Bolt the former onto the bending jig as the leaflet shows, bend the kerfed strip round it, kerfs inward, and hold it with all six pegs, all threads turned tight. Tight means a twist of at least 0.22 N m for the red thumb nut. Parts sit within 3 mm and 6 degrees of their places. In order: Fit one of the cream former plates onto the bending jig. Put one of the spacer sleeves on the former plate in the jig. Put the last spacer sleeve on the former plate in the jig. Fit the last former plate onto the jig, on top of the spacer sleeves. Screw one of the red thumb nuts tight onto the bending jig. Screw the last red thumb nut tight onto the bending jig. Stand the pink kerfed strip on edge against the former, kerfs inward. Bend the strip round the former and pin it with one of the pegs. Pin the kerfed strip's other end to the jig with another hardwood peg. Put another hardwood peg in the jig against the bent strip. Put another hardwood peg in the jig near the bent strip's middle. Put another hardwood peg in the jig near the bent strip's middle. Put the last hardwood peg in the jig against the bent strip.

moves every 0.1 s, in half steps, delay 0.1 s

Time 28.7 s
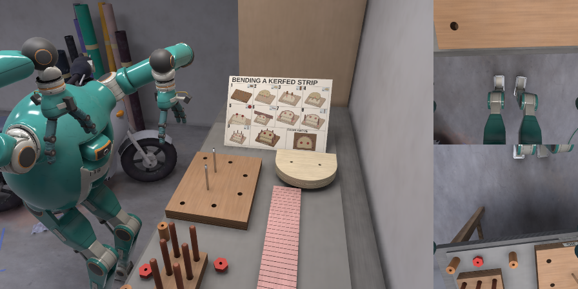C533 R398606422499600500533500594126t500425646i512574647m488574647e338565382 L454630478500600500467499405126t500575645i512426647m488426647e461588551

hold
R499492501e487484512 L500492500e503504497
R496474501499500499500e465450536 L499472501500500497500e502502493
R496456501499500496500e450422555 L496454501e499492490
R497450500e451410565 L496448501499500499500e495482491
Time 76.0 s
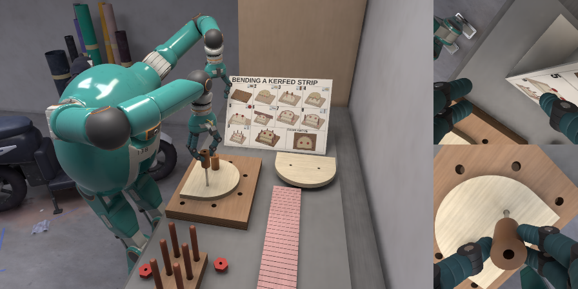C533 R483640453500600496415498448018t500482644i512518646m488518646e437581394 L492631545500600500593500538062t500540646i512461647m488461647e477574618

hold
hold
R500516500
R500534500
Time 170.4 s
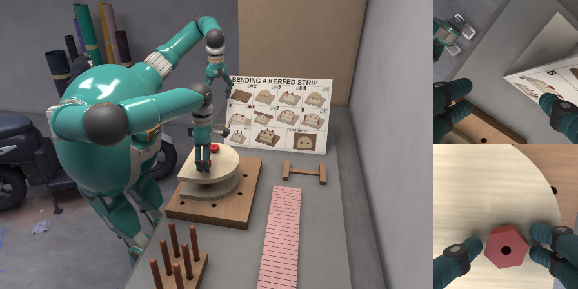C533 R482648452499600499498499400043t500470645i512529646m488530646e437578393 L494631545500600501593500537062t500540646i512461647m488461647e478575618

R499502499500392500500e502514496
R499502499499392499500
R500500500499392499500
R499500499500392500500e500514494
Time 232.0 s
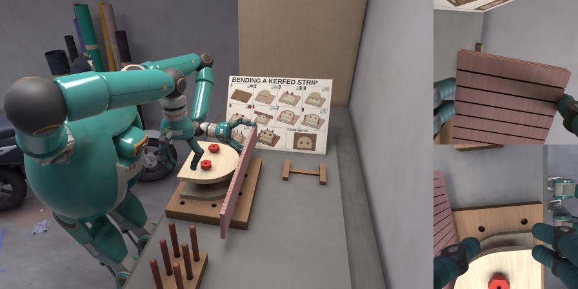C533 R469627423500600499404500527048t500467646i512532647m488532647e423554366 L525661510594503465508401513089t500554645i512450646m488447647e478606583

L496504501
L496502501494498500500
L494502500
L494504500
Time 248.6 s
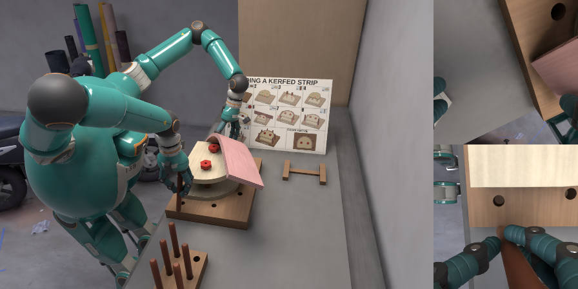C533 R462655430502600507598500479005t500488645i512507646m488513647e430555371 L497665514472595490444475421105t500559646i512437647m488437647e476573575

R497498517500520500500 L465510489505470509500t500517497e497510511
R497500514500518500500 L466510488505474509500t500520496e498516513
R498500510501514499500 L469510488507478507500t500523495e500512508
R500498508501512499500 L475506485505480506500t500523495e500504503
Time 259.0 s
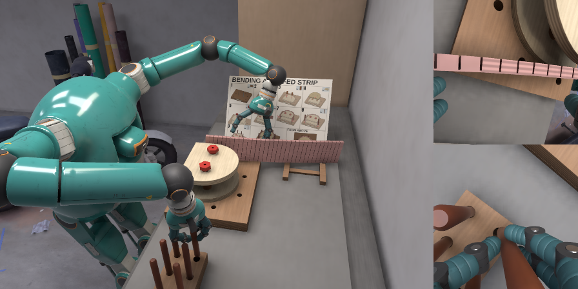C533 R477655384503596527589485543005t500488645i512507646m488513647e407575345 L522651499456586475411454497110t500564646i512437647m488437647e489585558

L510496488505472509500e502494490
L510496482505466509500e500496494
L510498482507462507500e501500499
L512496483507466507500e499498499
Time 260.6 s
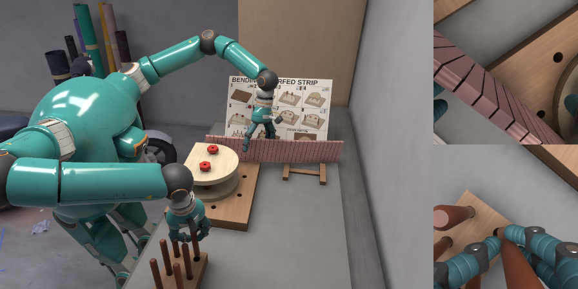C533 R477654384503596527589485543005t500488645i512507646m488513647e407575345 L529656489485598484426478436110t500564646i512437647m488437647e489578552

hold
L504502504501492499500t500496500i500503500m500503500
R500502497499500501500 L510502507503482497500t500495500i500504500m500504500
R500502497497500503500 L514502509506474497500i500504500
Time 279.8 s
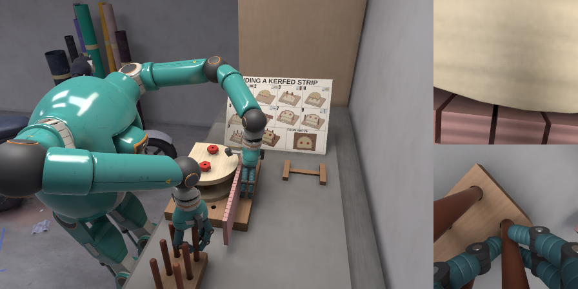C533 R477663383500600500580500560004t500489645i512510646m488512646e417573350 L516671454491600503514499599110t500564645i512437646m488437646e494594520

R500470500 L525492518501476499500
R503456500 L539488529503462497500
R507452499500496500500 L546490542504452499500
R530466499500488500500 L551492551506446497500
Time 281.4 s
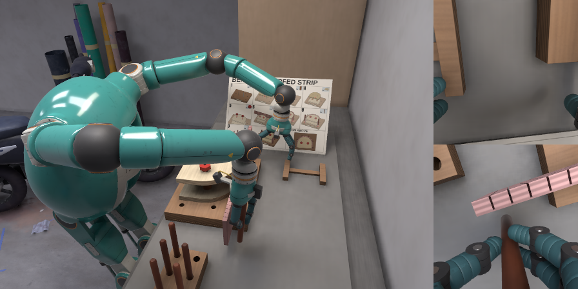C533 R508655395494600501546502589004t500489645i512510646m488511646e443577368 L545671499488599503405487530110t500564645i512437646m488437646e495594541

L503500506500496500500
Rt500509496i500495498m500491496
hold
L499500499
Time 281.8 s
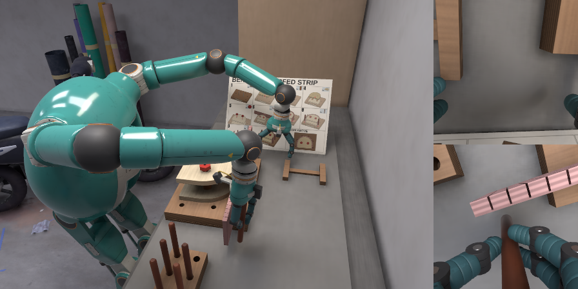C533 R508655395495600501546502589004t500489645i512510646m488512646e443577368 L546671501488599503404487523110t500564645i512437646m488437646e494594543

R494502500 L494500500
R487504501503498500500 L491500503
R482508504504500499500 L489500503
R479510504504500499500 L486500502
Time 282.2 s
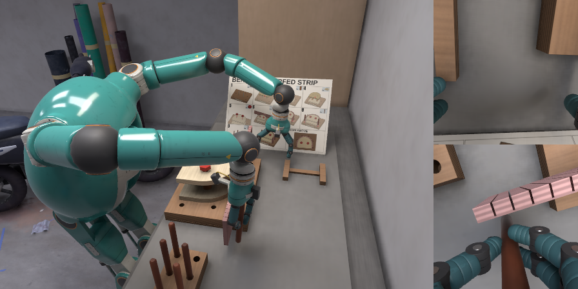C533 R506656395495600502545500589004t500489645i512510646m488512646e442577367 L544671502488599503404487523110t500564645i512437646m488437646e494594544

R480508502506500500500 L484500504501502501500
R482506504 L487500504
R482504504501506501500 L487500504500500500500
R480500502500512500500 L486498505500498500500
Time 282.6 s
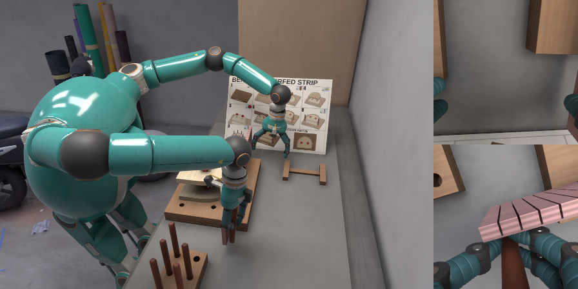C533 R502657396495600505546498589004t500489645i512510646m488512646e439577363 L541671502487599503404487524110t500564645i512437646m488437646e494592546

R476498504500516500500e480484491 L481498507497496500500e494482517
R467498506500520500500 L474498508497494500500e492482524
R459496512500526500500 L469496510499488501500t500501500
R456496514500532500500 L464496512499486501500
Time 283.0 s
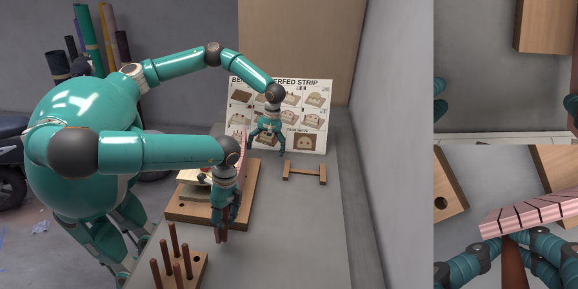C533 R496657397496600506558498582004t500489645i512510646m488512646e435574361 L537671504487599502403487520109t500563646i512437646m488437646e492589550

R456494517500534500500 L461494512497484500500
R454496519501532501500 L461496512497480500500
R460496519501528501500 L467496512499480501500
R467498517500524500500e482486495 L473496509500484500500
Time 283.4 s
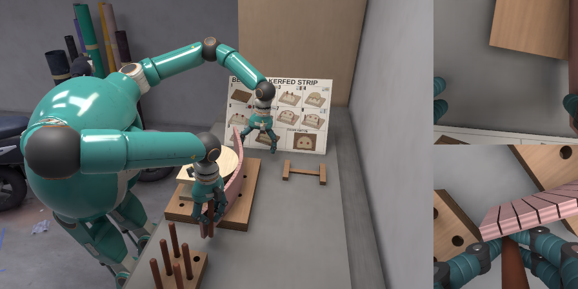C533 R486656401498600507576497565004t500489645i512510646m488512646e429571358 L529670506488599499401488507109t500563646i512437646m488437646e489586559

R476498515500518500500e489486500 L479498506500486500500t500502499
R483498511501512501500t500507497i500496499 L483500505499488501500t500503499
R491498505501506501500t500506498i500497500m500493497 L489500503
R496502501
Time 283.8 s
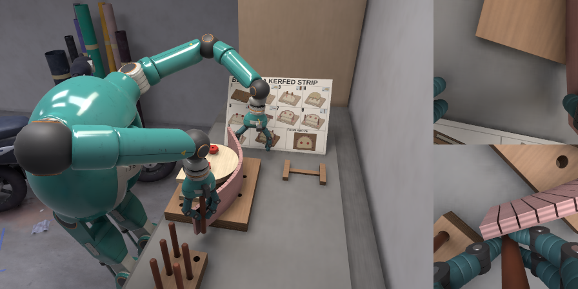C533 R481655403498600508583497555004t500489645i512511646m488512646e426569357 L525670508488599497401488497109t500563646i512437646m488437646e487584563

R499500501500500500500i500497499 Lt500503499
Rt500506497
Rt500505498 L500498500
Ri500498499m500494498 Lt500503500
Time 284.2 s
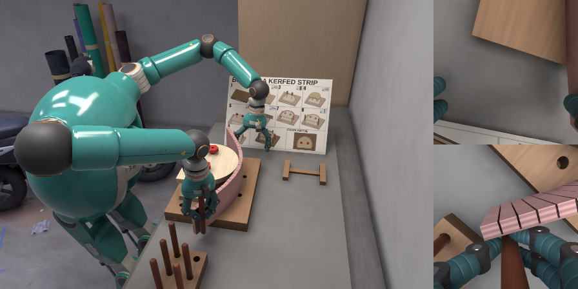C533 R481656404498600508584497555005t500489645i512511647m488512646e426569357 L524670508488599497401487497109t500564645i512437646m488437646e487585563

R494500503500504500500 L496498501500496500500t500503500
R490500507500508500500 L490500501500492500500t500503500
R487498510500510500500 L486500502500492500500
R486498511500512500500 L484500504500490500500
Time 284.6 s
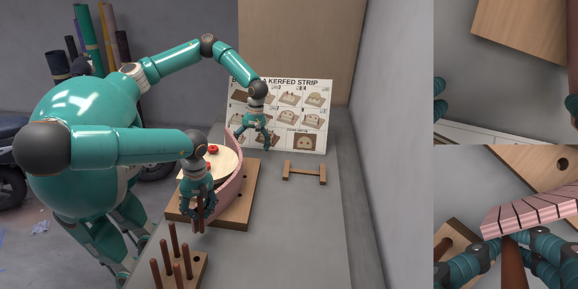C533 R480656404499600508586497551005t500489645i512511646m488512646e425569357 L523670508488599496401488494110t500565646i512437646m488437646e486584564

R484500512500514500500 L484500504500488500500
R481500515500514500500 L482500504500486500500
R480500516500516500500 L477500505500484500500
R478498518500518500500 L474498505500482500500
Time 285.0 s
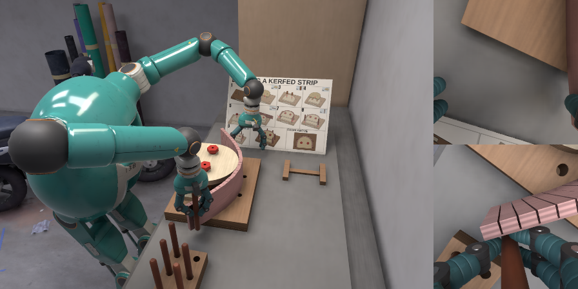C533 R476655407499600508591497542005t500489645i512511646m488512646e424568356 L519670509488599495402488484110t500565646i512437646m488437646e485583567

R477498522500522500500 L473500503501478501500
R475500526500524500500e498484510 L470500503503476503500e491486505
R474500530500524500500 L466502505504472507500
R472498532500526500500 L463504505505468511500
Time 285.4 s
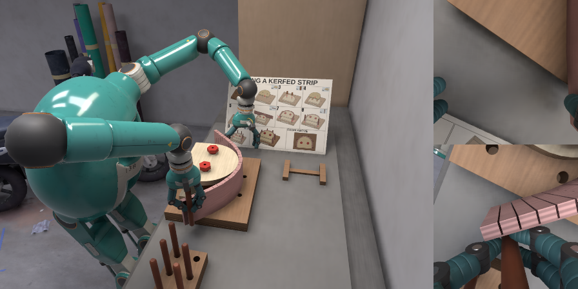C533 R471655412501600508597497526005t500489645i512511646m488512646e423565357 L513670510488599495406487468110t500564646i512437646m488437646e483581570

R472498535500528500500t500507497i500496499m500492497 L462504503505466511500
R474500536501528501500t500508497 L459504503505466511500t500503499
R476500536501530501500t500508496i500495498 L459504503505464511500
R481498535500530500500i500494498m500491497 L458504502505462514500
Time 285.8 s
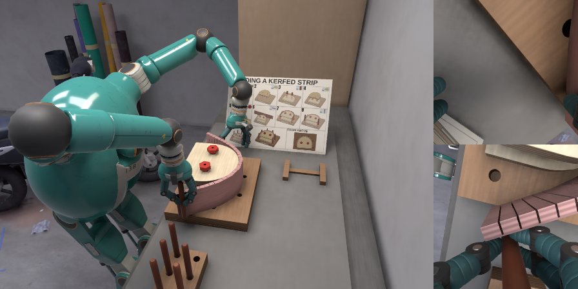C533 R465655420502600508600498505005t500489645i512511647m488512646e424562360 L505671511480598495420481444109t500563646i512437646m488437646e481580571

R485498534500528500500t500508497 L458502502505462514500t500504498
R488498531500526500500 L460502502504462513500t500505498
R491500528500526500500e515482524 L465502500503464511500e491494511
R491500525500524500500e513482526 L467502501503466511500t500507498
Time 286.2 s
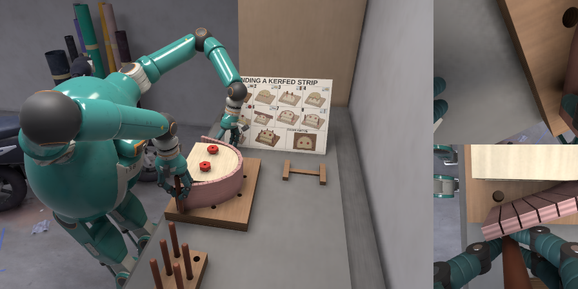C533 R462655426503600507599498483005t500490645i512511647m488512646e427559364 L496671511473596491442476422107t500562645i512437646m488437646e480580574

R494498522500522500500 L468502498503468511500
R495500521501520501500t500506497i500495498m500492497 L470502498503470511500
R497500517501516501500 L475500496503474509500t500508499
R498500516500514500500 L478500494501478507500
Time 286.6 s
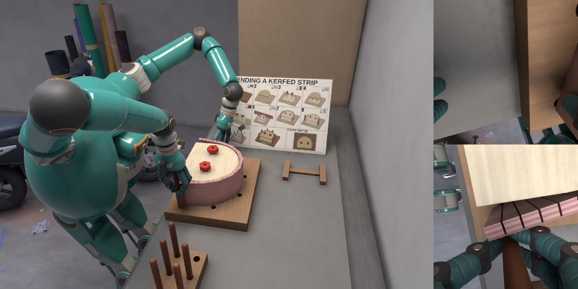C533 R460655431504600506594499467005t500490645i512511647m488512646e430556369 L490672512468594486464475410107t500562645i512437646m488437646e478580577

R500498514501514499500t500506498 L479500492501480507500t500509499
R500498511501512499500i500494498 L483500494501482507500
R501500510500508500500m500491496 L485500492501486504500t500509498
R501500510500508500500 L486500491500488503500
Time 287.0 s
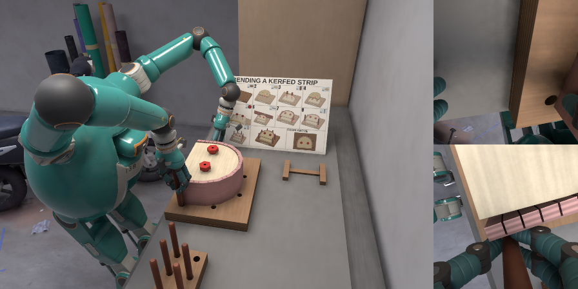C533 R460655433504600506590498457005t500490645i512512647m488512646e431555372 L486671511466592482480474405108t500562646i512437646m488437646e476580579

Rm500492497 L490502493500494503500t500511497
hold
Rm500493497 Lt500513496
Rt500505498i500495498 Lt500514496
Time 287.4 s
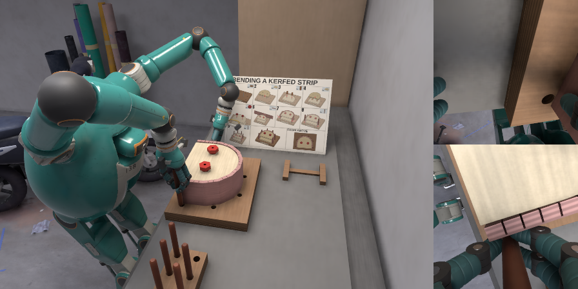C533 R460655434504600505589499454005t500489645i512512647m488512646e432554373 L485671511465592480486474405106t500561646i512437646m488437646e475580580

L496502493501502499500
R501498504 Lt500515496
L497500494t500515496
Lt500516496
Lt500516496
hold
L497500491t500516495
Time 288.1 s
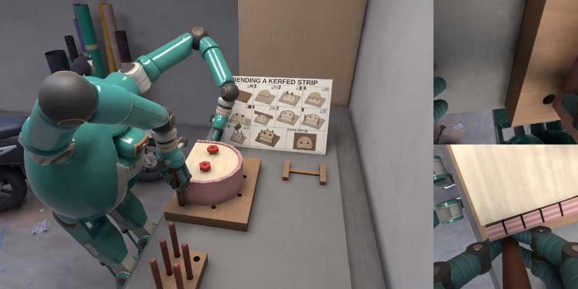C533 R460655434504600505589499454005t500489645i512512647m488512646e432554373 L485672511465592480486474404108t500562646i512437646m488437646e475580580

Lt500516495
R503502503504498499500 Lt500517495
R503504503507498499500
R501506501
R503508503
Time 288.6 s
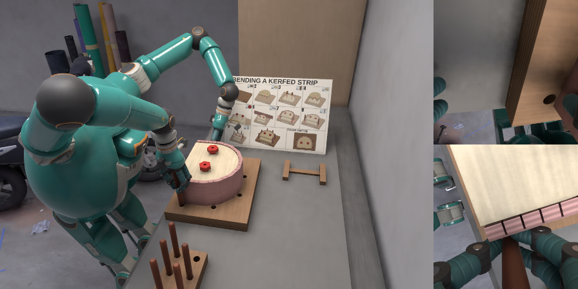C533 R460655434505600508589499454005t500489645i512512647m488512646e432555372 L485672511466592481486475404108t500563646i512437646m488437646e475580580

R501510504t500506497i500494498m500492497 Lt500517494
R501512504 Lt500518494
R503514503t500507497
R503514503i500493498m500491497
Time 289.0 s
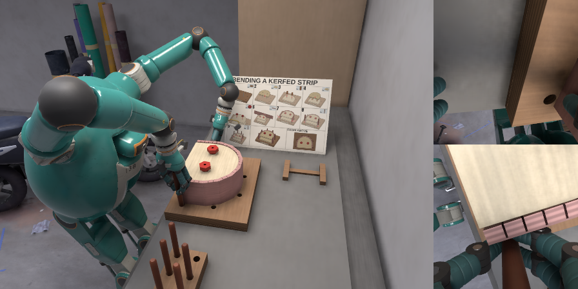C533 R460657434505600508589500454005t500489645i512511646m488512646e433556372 L485672511465592481486475404109t500563646i512437646m488437646e475580580

R503510503t500508497
Ri500493498m500491496
Lt500518494
hold
Rt500507497i500494498m500492497 Lt500519494
Rt500503499i500497500m500496499
R501500501t500499500i500501500m500501500 L499500493
